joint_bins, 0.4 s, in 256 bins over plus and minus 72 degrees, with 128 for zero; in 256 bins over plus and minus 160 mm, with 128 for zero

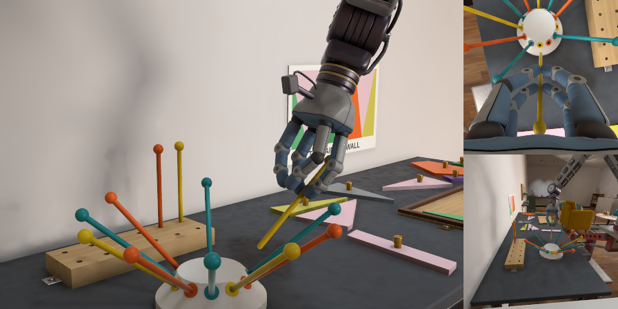R joints 111 36 107 36 48 -38, 190 -524 147, 43 -8 -90, -17 -99 1, 0, tips 18 -6 146, 18 7 146, -18 9 147, -18 -11 147. Torso joints 429. Base. Camera 758 -49 326, -67 -72 -18, -74 68 0

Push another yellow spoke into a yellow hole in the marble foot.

128 129 128 129 128 126 0 128 128 128 128 128 128 128 128 128 128 128 128 128 128 128 128
